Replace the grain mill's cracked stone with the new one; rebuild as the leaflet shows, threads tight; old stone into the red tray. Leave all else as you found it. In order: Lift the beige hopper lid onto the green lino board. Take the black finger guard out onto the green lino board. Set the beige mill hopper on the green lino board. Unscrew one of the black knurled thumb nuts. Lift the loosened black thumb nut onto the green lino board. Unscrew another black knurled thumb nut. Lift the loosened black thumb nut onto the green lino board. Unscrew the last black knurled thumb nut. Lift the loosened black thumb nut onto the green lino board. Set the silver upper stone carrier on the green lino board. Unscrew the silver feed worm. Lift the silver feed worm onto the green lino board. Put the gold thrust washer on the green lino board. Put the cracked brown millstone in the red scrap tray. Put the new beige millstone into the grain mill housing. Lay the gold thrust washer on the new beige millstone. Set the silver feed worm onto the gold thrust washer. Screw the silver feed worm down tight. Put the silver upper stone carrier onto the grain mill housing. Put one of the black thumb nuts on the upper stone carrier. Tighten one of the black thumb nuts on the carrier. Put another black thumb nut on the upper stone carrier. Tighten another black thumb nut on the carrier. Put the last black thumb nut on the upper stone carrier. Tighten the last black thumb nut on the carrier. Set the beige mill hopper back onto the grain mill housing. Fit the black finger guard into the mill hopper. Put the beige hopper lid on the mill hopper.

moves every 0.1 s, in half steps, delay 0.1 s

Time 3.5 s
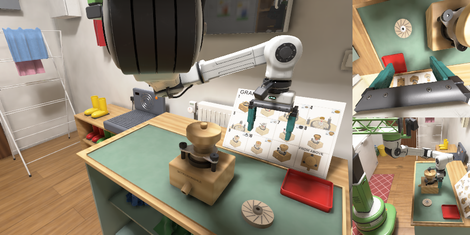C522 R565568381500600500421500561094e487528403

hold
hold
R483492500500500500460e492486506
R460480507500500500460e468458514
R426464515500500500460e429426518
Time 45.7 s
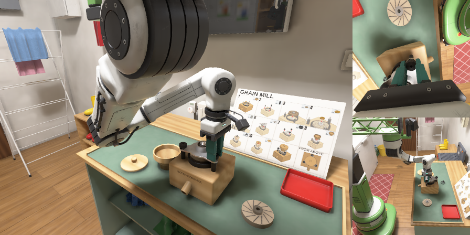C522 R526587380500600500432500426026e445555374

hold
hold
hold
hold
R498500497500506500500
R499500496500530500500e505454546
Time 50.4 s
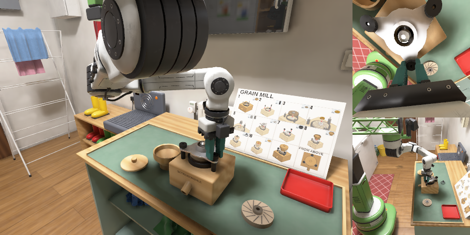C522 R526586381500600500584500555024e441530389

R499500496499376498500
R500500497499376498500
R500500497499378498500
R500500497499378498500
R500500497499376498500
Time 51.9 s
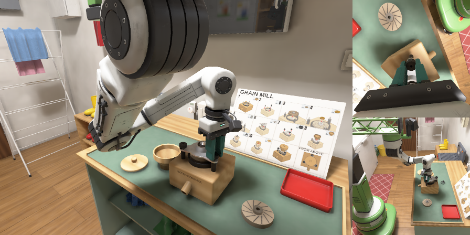C522 R526586380500600500423500436024e447557372

hold
hold
hold
R498490497e516486525
R498476497e516476538
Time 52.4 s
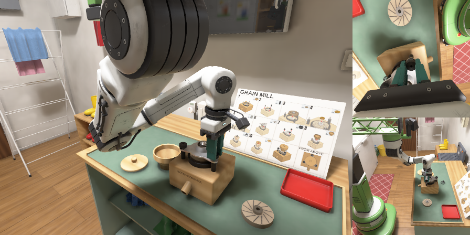C522 R526586380500600500432500427024e447557372

R499462498e519464548
R505456496e524458555
R524474492500508500500e534450565
R549504486500520500500e550442573
R574536482500548500500e569424586
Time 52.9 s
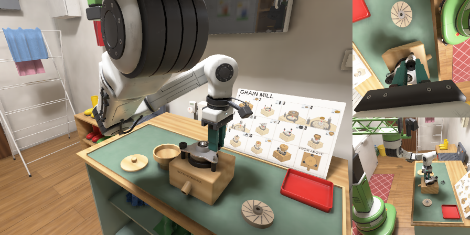C522 R529578380500600500429500430024e451545386

R589560478499574498500e592416589
R594574479500588497500e608446567
R594578479500592497500e616486538
R592582479500594497500e615516513
R589586478502596499500e613530500
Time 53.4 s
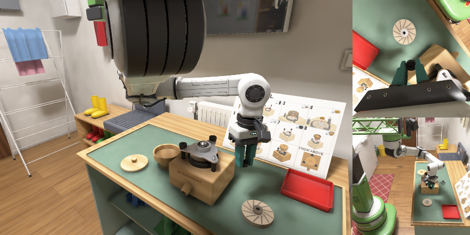C522 R553595375500600500400500492024e475533400

R586588478502594499500e610530493
R580590480500588500500e606524488
R561582484500564500500e587526482
R540568487500536497500e563528480
R520546493500516497500e537526482
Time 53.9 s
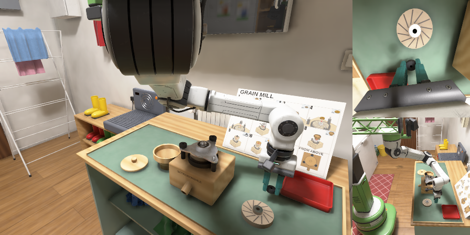C522 R573617370499600500419500558024e496538398

R506528498
R498516497
R496512495
hold
R499502498
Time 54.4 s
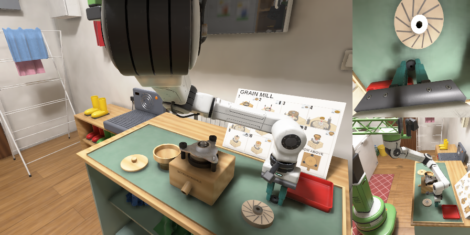C522 R574623370501600500421500562024e497540396

hold
hold
R498500497500500500516
hold
hold
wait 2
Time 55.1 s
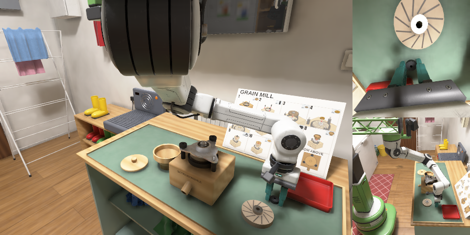C522 R574623370501600500421501562038e497540396

hold
R500486497
R499458498
R489434506500514500500
R474424519500538500500e492450526
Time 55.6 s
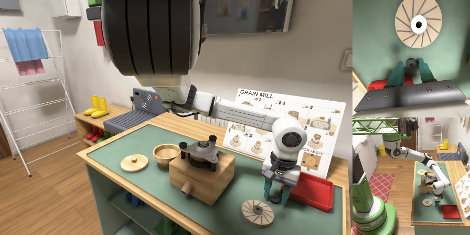C522 R574617370501600500422501563040e495537398

R463428530501566502500
R458436534501590502500
R456444535500604500500e474438522
R456448538500608500500e472438519
R456450538500610500500e471440514
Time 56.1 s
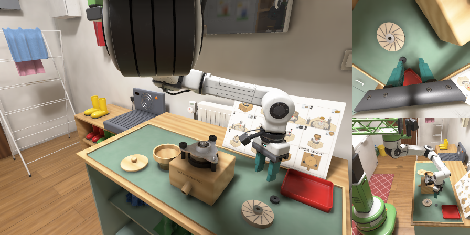C522 R564600379501600500483500599040e485517406

R455452536500610500500e470444510
R453454538501608502500e469454506
R453456538501606502500e460490497
R455458536500604500500e450522490
R455460536500602500500e455534486
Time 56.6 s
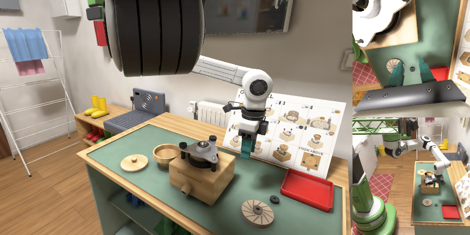C522 R553588390500600500573500569040e470506407

R455460536500602500500e460526487
R455462536500600500500e468526487
R456464538500600500500e470514490
R454464539502600499500e476518488
R451466542503598500500e476518488
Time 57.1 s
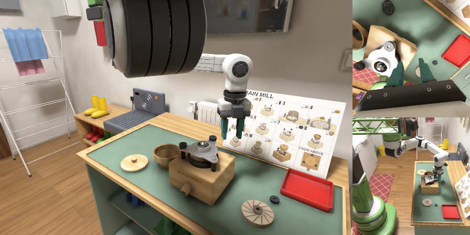C522 R541577400500600500599500484040e454508402

R448476541501580502500e480528487
R450490543500558500500
R464504529500532500500
R484516512500512500500
R497516500
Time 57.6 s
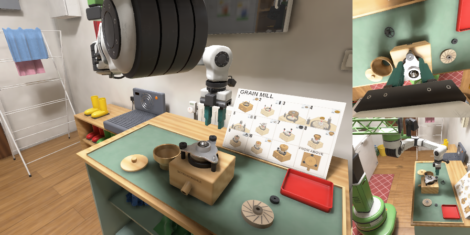C522 R530574410500600500576500435040e444510397

R500510497
hold
hold
R498500497
hold
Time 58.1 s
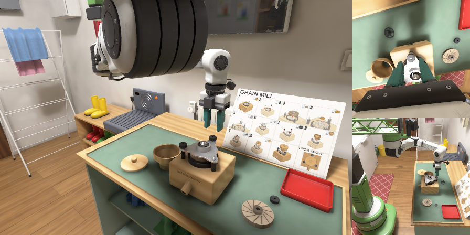C522 R530576410500600500576500435040e444511397

R499500498
R499506498
R500526497500502500500
R500542497
R500550500
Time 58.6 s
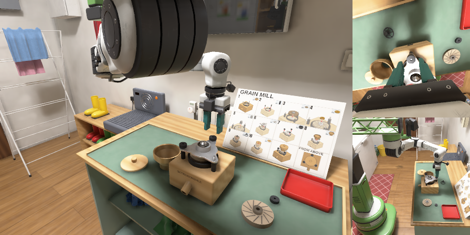C522 R530581410500600500576500435040e445513397

R500544500502500499500
R499526498
R499510496500500500478
R499502498
hold
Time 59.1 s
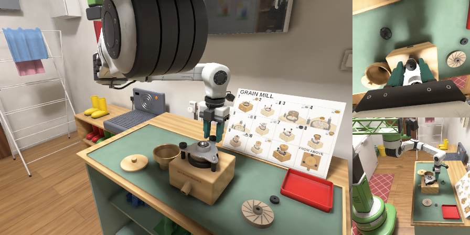C522 R530587411500600500576500435038e445517396

R499500498
hold
hold
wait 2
R499500498502470499490
R499500498502436499500
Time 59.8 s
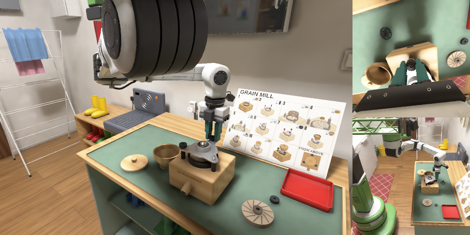C522 R530587411500600500577500436026e445518396

R499500498500406500500e531534504
R499500498500388500500
R500500497500380500500
R500500497500378500500
R500500497500378500500e534544499
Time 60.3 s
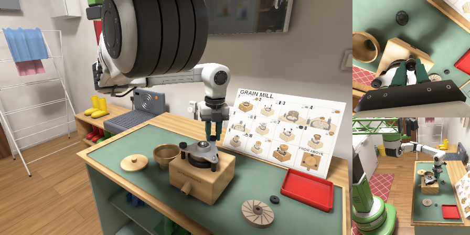C522 R530587411500600500597500524026e445526393

R500500497500378500500
R500500497500378500500
R500500497500378500500
R500500497500378500500e538548494
R500500497500378497500
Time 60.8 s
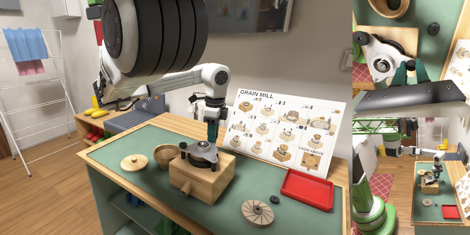C522 R530587411500600500522500598026e447537388

R502500499500378497500
R502500499500378500500e543548490
R502500499502378499500
R502500499502378499500
R500500500502378499500e548546487
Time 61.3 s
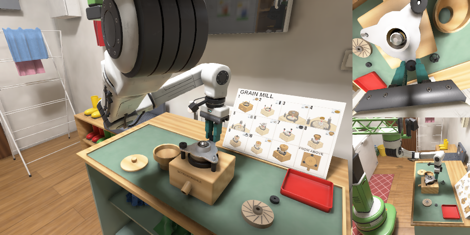C522 R530587410500600500422500563026e452551382

R500500500502378499500
R500500500502376499500e547536490
R500500500502376499500e537518500
R500500500502378499500e526504508
R500500500502382499500e521496514
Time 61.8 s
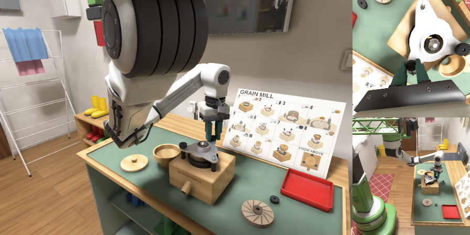C522 R530587410500600500409500458026e457559377

R500500500502396499500e519494516
R499500498502418499510e519494516
R499500498502454499500
R499500498502484499500
hold
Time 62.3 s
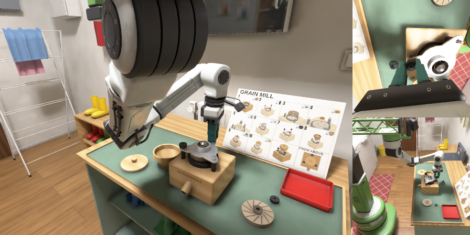C522 R530587411500600500458500409030e457559377

hold
hold
R499500498500504500500
R499498498500530500500e497458540
R499498498500562500500e480424560
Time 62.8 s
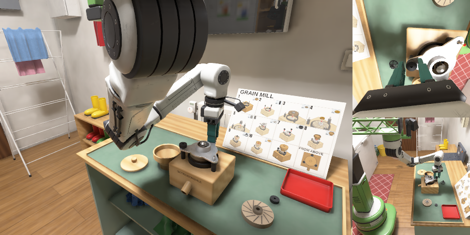C522 R531587411500600500451500413036e455556378

R496498498500592500500e483422558
R498500497500612500500
R499500498500620500500e507450540
R499500498500622500500
R499498498500622500500
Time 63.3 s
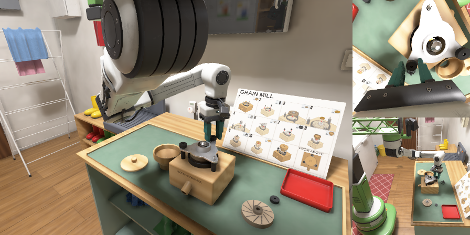C522 R530587411500600501400500492036e448540387

R499500498500622500500e515456534
R499500498500622500500
R499500498500622500500
R499498496500622500500e524464529
R498498497500620500500
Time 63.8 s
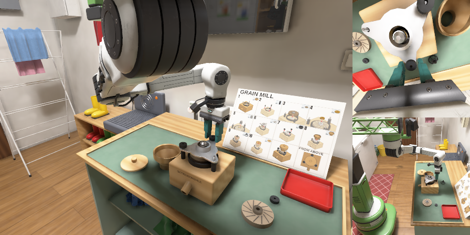C522 R530587411500600501449500586036e445528392

R499500498500616500500
R499500498500614500500
R499500498500616500500
R498498497500618500500
R500500497500620500500
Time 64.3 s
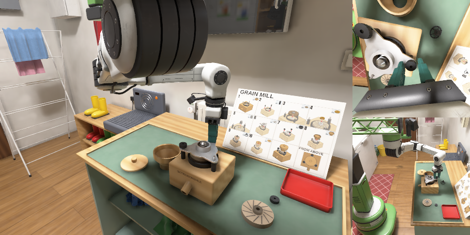C522 R530587411500600500550500586036e445519395

R500500497500622500500
R499500498500622500500
R499498498500622500500
R498500497500622500500e533482520
R499500498502620499500
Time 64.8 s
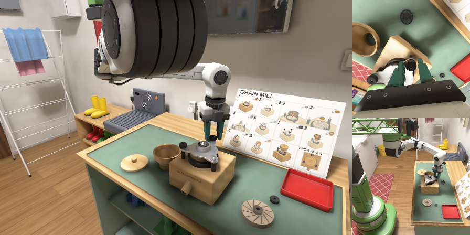C522 R531587411500600500600500493036e446512398

R499498498502606499500
R499498498500588500482
R499500498500554500500
R499500498500522500500
hold
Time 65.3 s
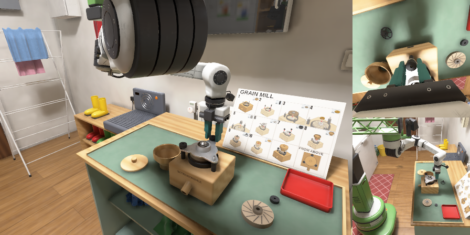C522 R530587411500600501575500434025e446508399

hold
hold
R498500497500496500500
R498500497500474500490e531516512
R498500497500444500500
R498500497500414500500
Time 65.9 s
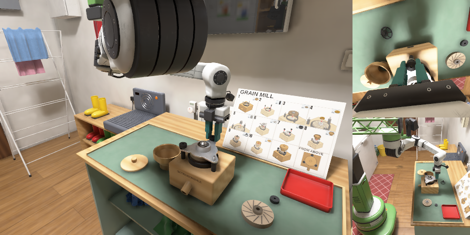C522 R530587411500600500583500444025e446509399

R499500496499392498500e526538505
R499500496499382498500
R500500497499378498500
R500500497499378498500
R500500497502378499500e530542503
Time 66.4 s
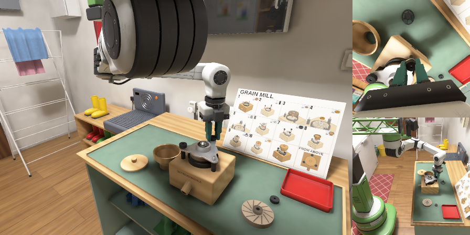C522 R530587411500600500591500541024e445516396

R500500497502378499500
R500500497500378497500e528540501
R500500497500378497500
R502500499502378499500
R502500499502378499500
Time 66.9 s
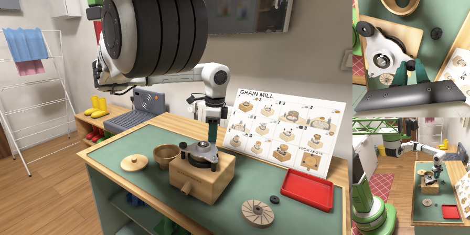C522 R530587411500600500504500600024e445525394

R502500499502378499500e535548496
R502500499502376499500
R502500499502376499500
R502500499502378499500e536548495
R500500500502378499500
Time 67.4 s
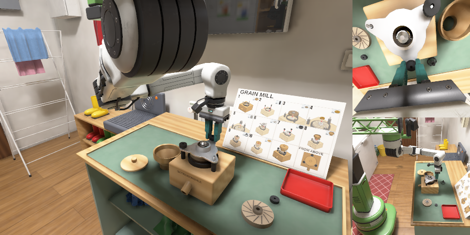C522 R530587410500600500412500548024e447537389

R500500500502378499500
R500500500502378499500e543548490
R500498500502378499500
R500498500500378497500e544544489
R500500500500392497500e533518500
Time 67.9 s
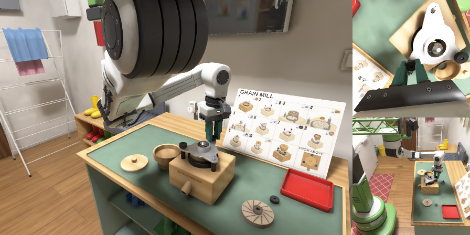C522 R530587410499600500418499443024e451549383

R500500500502414499511e517486520
R499500498502446499500e515478524
hold
hold
hold
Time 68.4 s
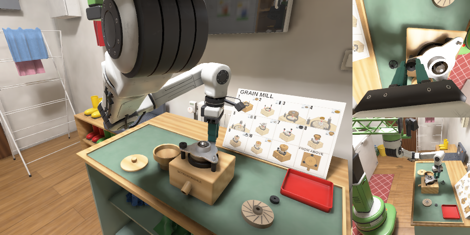C522 R531587411500600500459500409034e450547384

hold
R499498498500500500500
hold
R499500498
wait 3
R499500498500530500500e511460534
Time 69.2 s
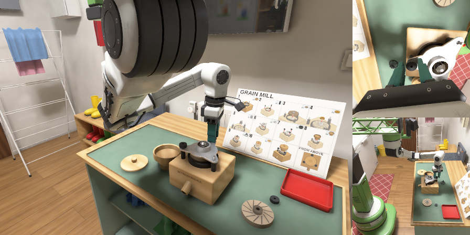C522 R531587411500600500459500409035e450547384

R499500498500564500500e500422553
R497498500500594500500e504422552
R498498497500612500500
R500498497500620500500e520460530
R500498497499622498500
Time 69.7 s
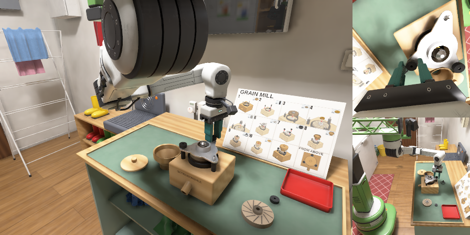C522 R530587411500600501408500460035e446530392

R499500498500622500500e526464528
R498500497500620500500
R499498498500616500500
R499500498500614500500
R498500497500616500500
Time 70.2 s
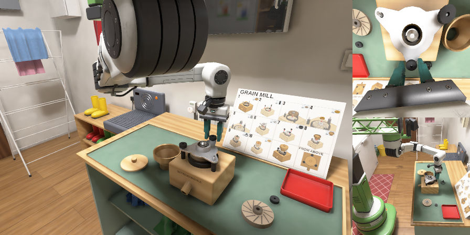C522 R531587411500600500422500562035e445521395

R499500498500618500500
R499500498500620500500
R500500497500622500500
R499498498500622500500e534480522
R498500497500622500500
